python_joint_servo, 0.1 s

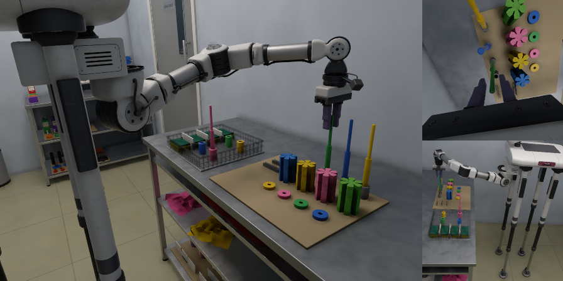R joints -19 105 92 74 75 92 34, 814 -195 204, 1 0 -100, -100 0 -1, 30. Torso joints 628. Base. Camera 66 -739 471, 47 81 -33, 85 -52 -5
arm.servo_j([-0.334, 1.841, 1.603, 1.299, 1.309, 1.609, 0.601])
arm.gripper.move(0.030)
torso.move(0.628)
base.move(0.000, 0.000, 0.000)

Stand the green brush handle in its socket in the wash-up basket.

arm.servo_j([-0.334, 1.838, 1.605, 1.300, 1.312, 1.606, 0.601])
arm.gripper.move(0.002)
